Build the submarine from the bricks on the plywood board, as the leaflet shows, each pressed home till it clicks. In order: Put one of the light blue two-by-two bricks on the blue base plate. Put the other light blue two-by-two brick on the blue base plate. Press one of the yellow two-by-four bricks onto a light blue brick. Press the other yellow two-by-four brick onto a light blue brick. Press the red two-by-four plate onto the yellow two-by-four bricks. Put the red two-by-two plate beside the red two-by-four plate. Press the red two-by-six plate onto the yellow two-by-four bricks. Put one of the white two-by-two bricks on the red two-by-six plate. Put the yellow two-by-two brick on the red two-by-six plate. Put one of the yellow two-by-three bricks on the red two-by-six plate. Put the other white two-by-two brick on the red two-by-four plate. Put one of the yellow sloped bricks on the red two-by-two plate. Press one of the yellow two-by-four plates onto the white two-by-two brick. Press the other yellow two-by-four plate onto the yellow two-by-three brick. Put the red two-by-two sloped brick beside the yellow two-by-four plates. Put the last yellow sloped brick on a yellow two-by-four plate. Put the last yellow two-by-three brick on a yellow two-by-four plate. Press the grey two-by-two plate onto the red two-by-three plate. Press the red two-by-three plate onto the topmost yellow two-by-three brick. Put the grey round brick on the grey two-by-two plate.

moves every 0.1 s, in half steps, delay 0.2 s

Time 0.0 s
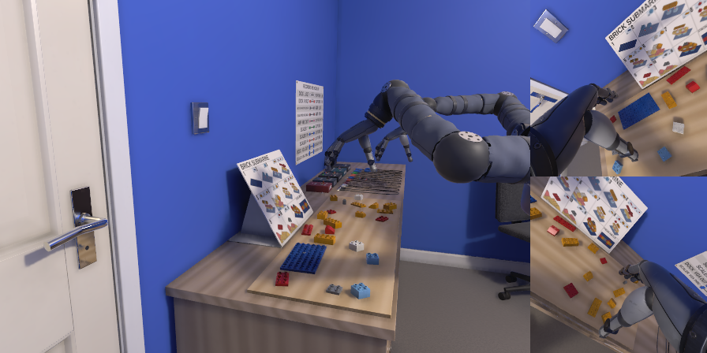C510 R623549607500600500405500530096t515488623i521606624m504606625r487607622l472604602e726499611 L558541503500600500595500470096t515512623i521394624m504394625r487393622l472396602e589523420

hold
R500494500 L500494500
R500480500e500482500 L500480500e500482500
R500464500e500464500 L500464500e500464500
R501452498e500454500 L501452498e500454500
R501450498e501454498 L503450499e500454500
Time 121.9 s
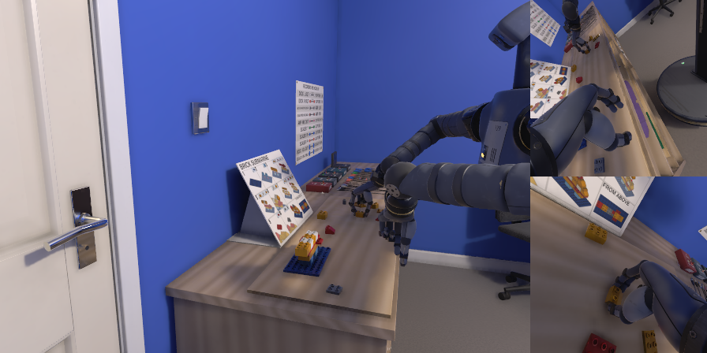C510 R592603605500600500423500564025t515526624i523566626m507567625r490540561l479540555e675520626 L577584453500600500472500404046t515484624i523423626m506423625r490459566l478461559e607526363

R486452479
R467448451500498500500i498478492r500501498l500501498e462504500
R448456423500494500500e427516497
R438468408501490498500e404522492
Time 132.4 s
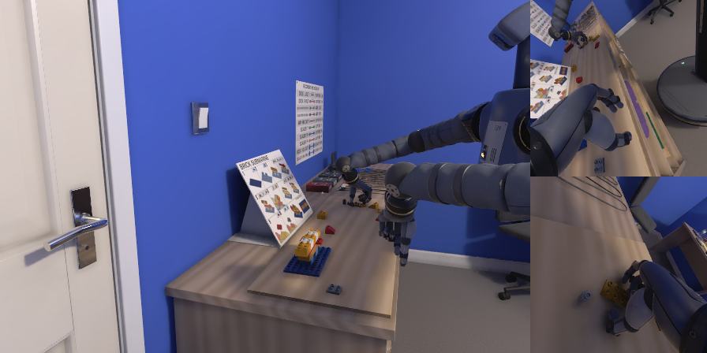C510 R600607645500600500586500550033t516514609i516580610m506544574r490540566l479539560e653534622 L577584453500600500472500404046t515484624i523423626m506423625r490459566l478461559e607525363

R500506500t500504498i500495498
R500506500500500500500t501505498
R500506500t501505498i501494498
hold
Rt501505499i501495500
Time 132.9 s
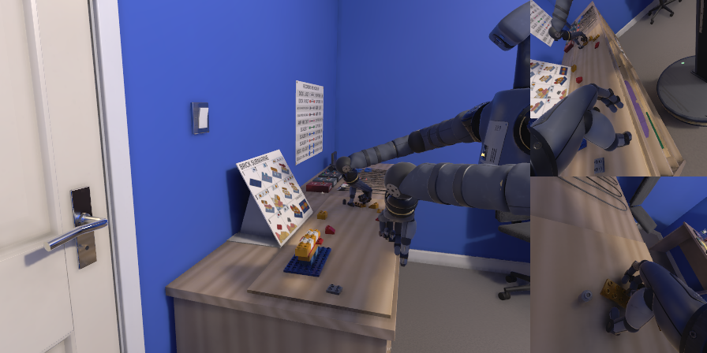C510 R600608645500600500586500550028t516517607i516577608m506544574r490540566l479539560e653534622 L577584453500600500472500404046t515484624i523423626m506423625r490459566l478461559e607526363

Ri501495500
hold
Rt500502500i500495500
Ri500495500
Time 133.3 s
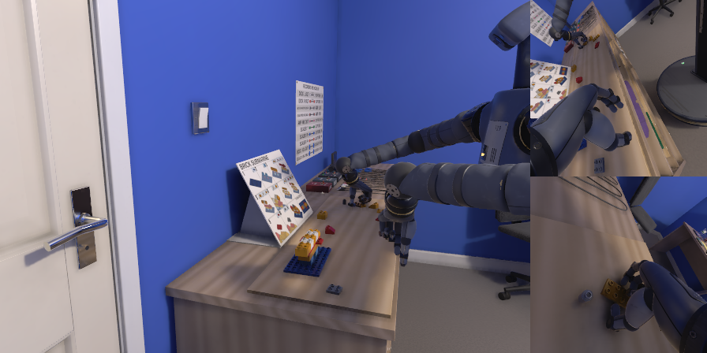C510 R600608645500600500586500550021t517522606i517572607m506544574r490540566l479539560e653534622 L577584453500600500472500404046t515484624i523423626m506423625r490459566l478461559e607526363

Ri500495500
Rt499496500i500495500
Rt500499500i500499500
Rt500505499i500497499m500500499r500500499l500500499
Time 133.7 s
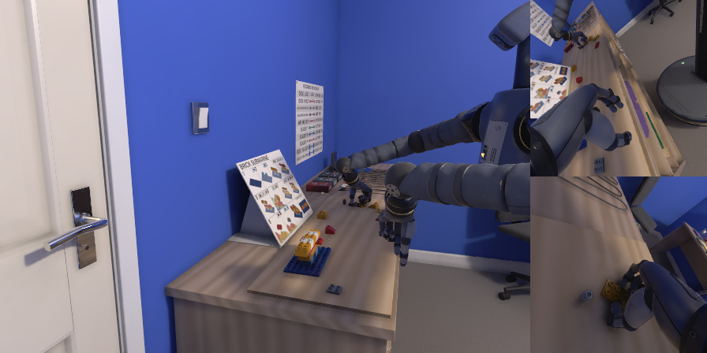C510 R600608645500600500586500550018t517523606i517568608m506544574r490540566l479539560e653534622 L577584453500600500472500404046t515484624i523423626m506423625r490459566l478461559e607526363

Rt501511498i501493497m500500497r500500497l501500497
Rt501512497i502490496
Rm500500497r500500497
Rt501512496i502489495m500500497r500500497l501500497
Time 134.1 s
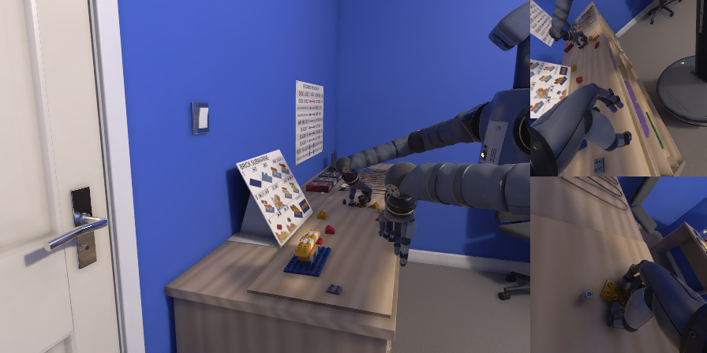C510 R600608645500600500586500550016t516524606i517566607m506544572r490540564l479539558e653534622 L577584453500600500472500404046t515484624i523423626m506423625r490459566l478461559e607526363

Rm500500497
Rt501511496m500500497r500500497
R502498501m500500497r500500497l500500498
R497478494
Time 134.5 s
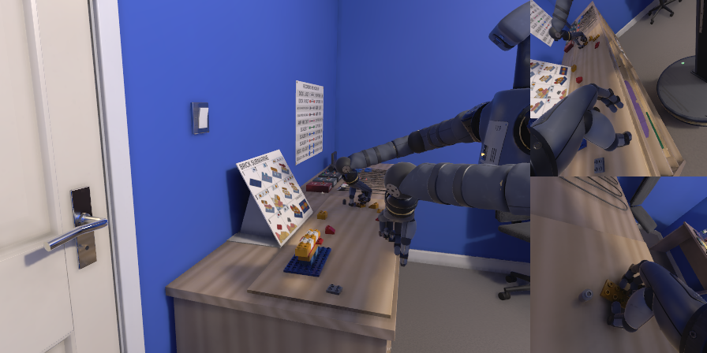C510 R600608645500600500586500550016t517525607i518567608m506544569r490540561l479539555e653534622 L577584453500600500472500404046t515484624i523423626m506423625r490459566l478461559e607526363

R485452481m500500497r500501497l500500498
R460446452500492500500e476486499
R436458423502480501500e456496490
R423472405502462501500m500501498r499501499l500501499e448506484
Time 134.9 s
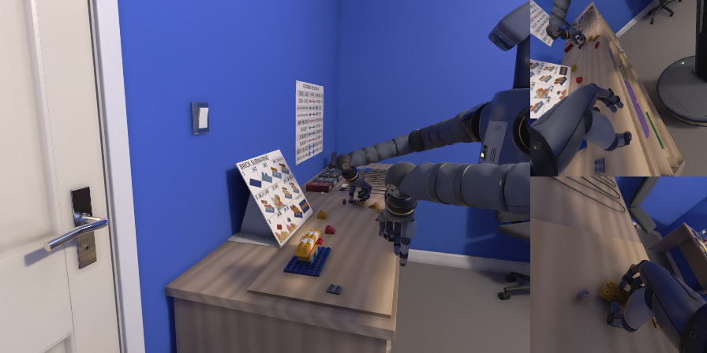C510 R598601643500600500586500551016t517525607i517566608m506544565r491540558l479539553e651532622 L577584453500600500472500404046t515484624i523423626m506423625r490459566l478461559e607526363

R421480402502448501500e451510481
R421486402502440501500e446506478
R423486402502438501500r500501499l500501499
R424486401499438502500
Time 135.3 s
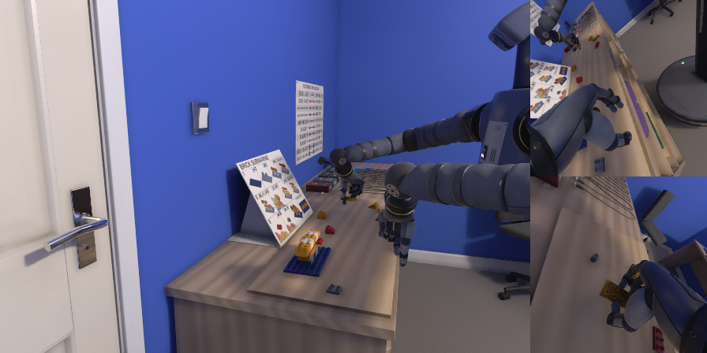C510 R582595622499600501566500575016t517525607i517566608m506545563r490541557l479540552e640533618 L577584453500600500472500404046t515484624i523423626m506423625r490459566l478461559e607526363

R422488400499438502500
R422488400501440503500
R426486400501440503500e445494467
R433486396499438502500e448492466
